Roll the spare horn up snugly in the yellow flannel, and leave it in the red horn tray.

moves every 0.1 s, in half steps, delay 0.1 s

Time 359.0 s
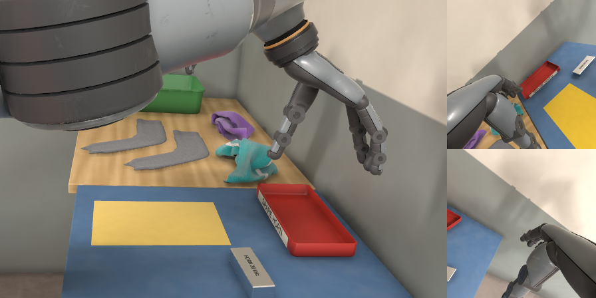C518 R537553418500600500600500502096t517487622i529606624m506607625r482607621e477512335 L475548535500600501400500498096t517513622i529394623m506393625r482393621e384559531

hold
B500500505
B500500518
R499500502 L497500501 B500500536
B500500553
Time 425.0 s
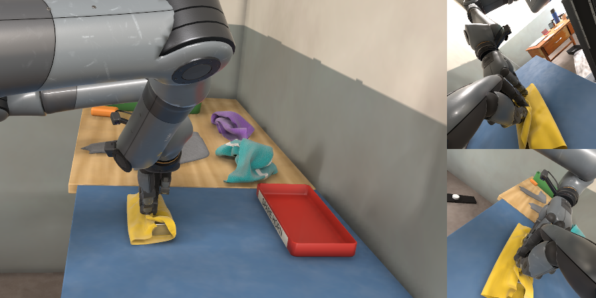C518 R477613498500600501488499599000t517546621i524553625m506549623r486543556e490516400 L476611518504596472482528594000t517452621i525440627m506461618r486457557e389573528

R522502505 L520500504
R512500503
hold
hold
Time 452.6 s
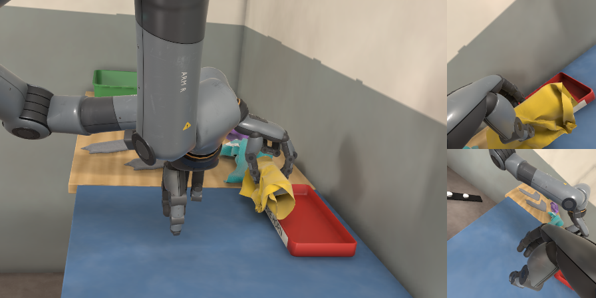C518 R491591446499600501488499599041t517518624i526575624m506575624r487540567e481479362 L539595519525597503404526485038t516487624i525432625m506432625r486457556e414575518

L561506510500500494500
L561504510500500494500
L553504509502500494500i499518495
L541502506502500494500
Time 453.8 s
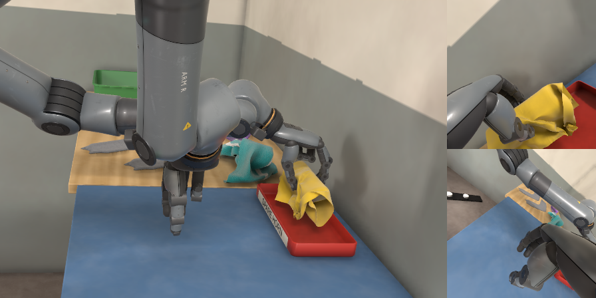C518 R491591446499600501488499599041t517518624i526575624m506575624r487540567e481479362 L558597522531595505406531486038t516487624i525432626m506432625r486457556e431569510

hold
hold
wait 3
L516502502503500488500
L533508505504500476500
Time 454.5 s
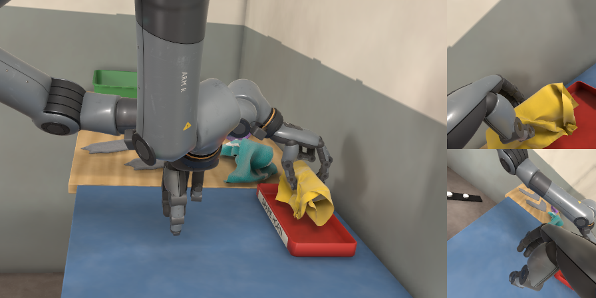C518 R491591446499600501488499599041t517518624i526575624m506575624r487540567e481479362 L557597522531595505406531486038t516487624i525432626m506432625r486457556e431569510

L535512504504500474500
L531512504505500476500
L515516500502500484500
L501518498
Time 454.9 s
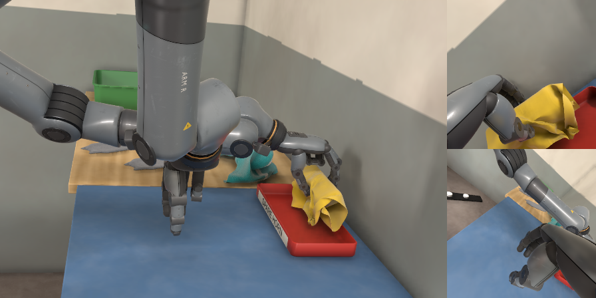C518 R491591446499600501488499599041t517518624i526575624m506575624r487540567e481479362 L565600523547588507413547487038t516487624i525433626m506433625r486457556e433571505

L490516498
L484512498
L482510497
L482508497501500503500
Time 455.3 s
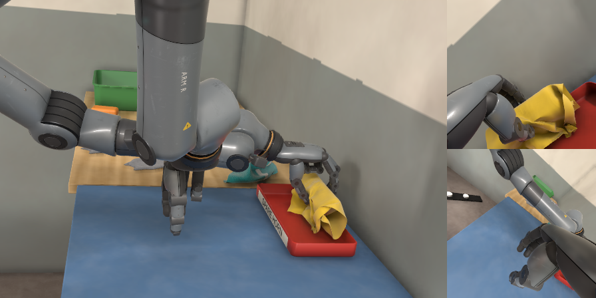C518 R491591446499600501488499599041t517518624i526575624m506575624r487540567e481479362 L564604523549587507414550487038t516487624i525433626m506433625r486457556e431574504

L482508497500500506500
L484506498499500508500e489498515
L484508498498500510500e491496516
L484506496498500510500e493496512
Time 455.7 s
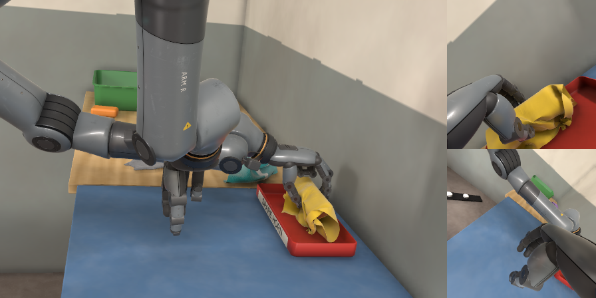C518 R491591446499600501488499599041t517518624i526575624m506575624r487540567e481479362 L561606523546589507412546487038t516487624i525433626m506433625r486457556e428576506

L488504497
hold
hold
hold
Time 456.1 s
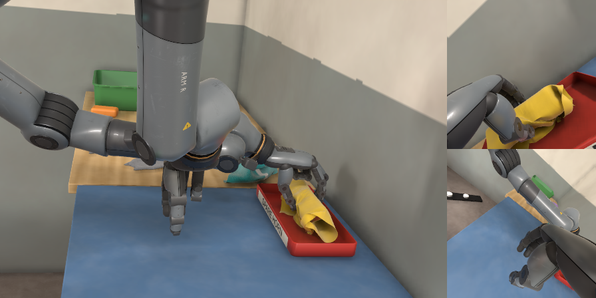C518 R491591446499600501488499599041t517518624i526575624m506575624r487540567e481479362 L558608522542591506411542486038t516487624i525433626m506433625r486457556e427576507

hold
L488484497
L476472495
L469468496
L469470496
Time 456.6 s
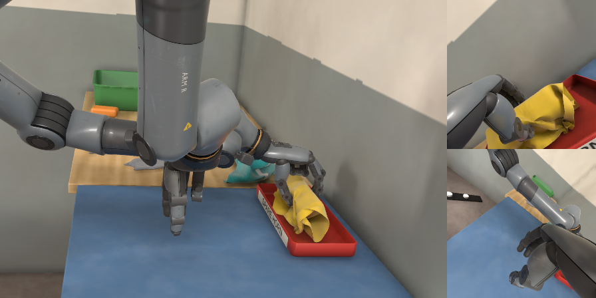C518 R491591446499600501488499599041t517518624i526575624m506575624r487540567e481479362 L555605521542591506410542486038t516487624i525433626m506433625r486457556e425576509

L470478494
L470488494
L468494493
L470496494
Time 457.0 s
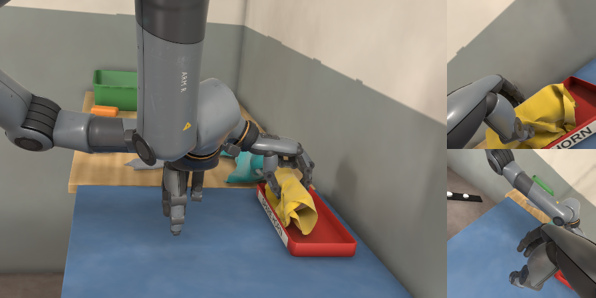C518 R491591446499600501488499599041t517518624i526575624m506575624r487540567e481479362 L549601521542591507411543486038t516487624i525433626m506433625r486457556e418579512

L472500495
L477504497
L482508497
L484510496
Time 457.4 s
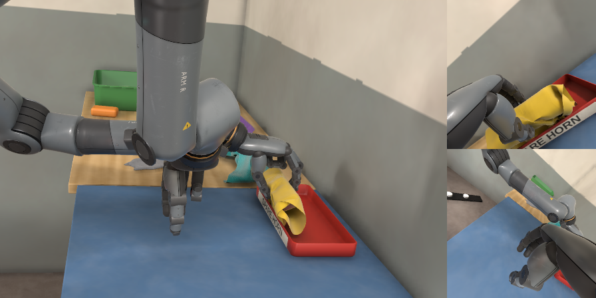C518 R491591446499600501488499599041t517518624i526575624m506575624r487540567e481479362 L543602520542590507411543486038t516487624i525433626m506433625r486457556e413581513

L483510495
L484508498
L490502498
L496498498
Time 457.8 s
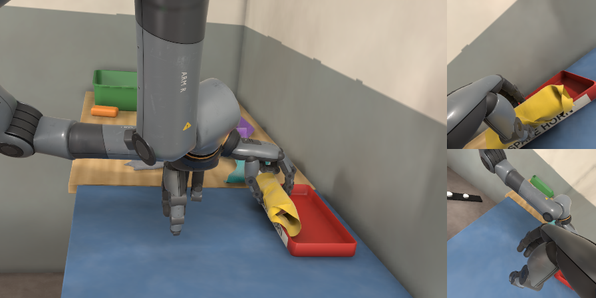C518 R491591446499600501488499599041t517518624i526575624m506575624r487540567e481479362 L540605519542591507411542486038t516487624i525433626m506433625r486457556e409583513

hold
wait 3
L500498500
L508502501
L519506501
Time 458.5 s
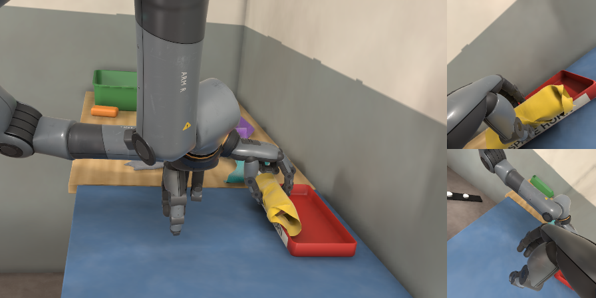C518 R491591446499600501488499599041t517518624i526575624m506575624r487540567e481479362 L540605519542591506411542486038t516487624i525433626m506433625r486457556e409583513

L524506504499500502500
L526502504500500504500
L526500504500500504500
L524500504498500504500
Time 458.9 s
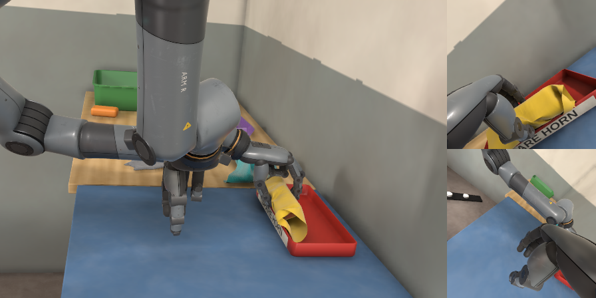C518 R491591446499600501488499599041t517518624i526575624m506575624r487540567e481479362 L546607520540591506410540486038t516487624i525433626m506433625r486457556e414581512

L523504503499500508500
L518508503498500514500
L516512502498500516500
L514514502497500518500
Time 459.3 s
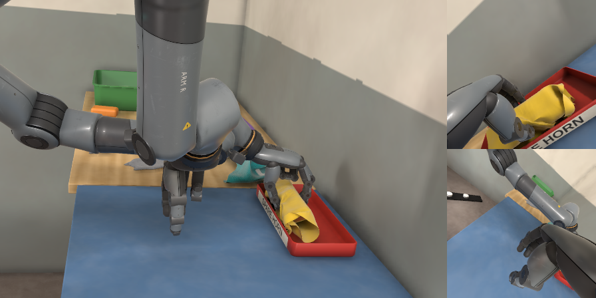C518 R491591446499600501488499599041t517518624i526575624m506575624r487540567e481479362 L551609521532594505407533486038t516487624i525433626m506433625r486457556e422577511

L513514501498500521500
L513512501497500523500
L512514503496500524500
L513514501496500526500
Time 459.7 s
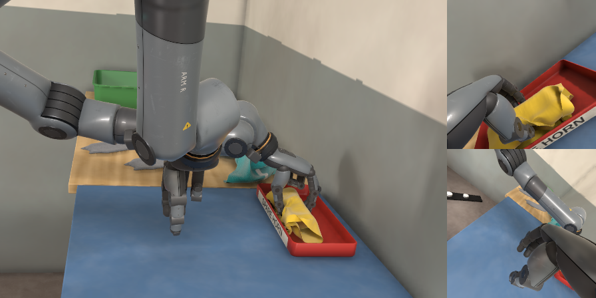C518 R491591446499600501488499599041t517518624i526575624m506575624r487540567e481479362 L553613521517599503403517485038t516487624i525433626m506433625r486457556e431571509

L510512502496500524500
L509510499497500518500
L504504500500500511500
hold
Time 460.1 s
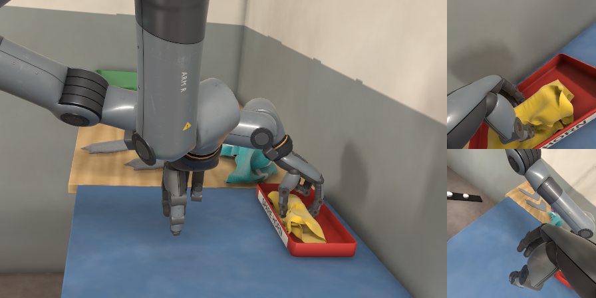C518 R491591446499600501488499599041t517518624i526575624m506575624r487540567e481479362 L555616521501600500401501485038t516487624i525433626m506433625r486457556e442562502

R499500502 L499502502
hold
hold
L497486501501500492500
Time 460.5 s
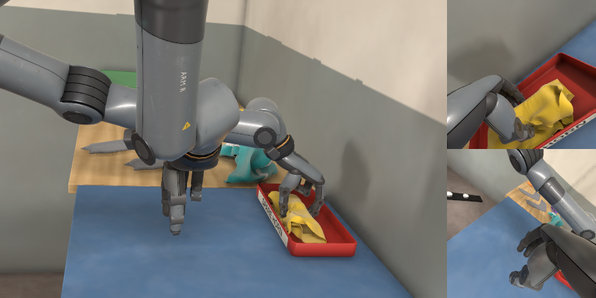C518 R491591446499600501488499599041t517518624i526575624m506575624r487540567e481479362 L555616521500600500401500485038t516487624i525433626m506433625r486457556e443560501

L497470501502500486500
L502456501501500481500
L504452500502500479500e467514528
L506458500504500476500e470516525
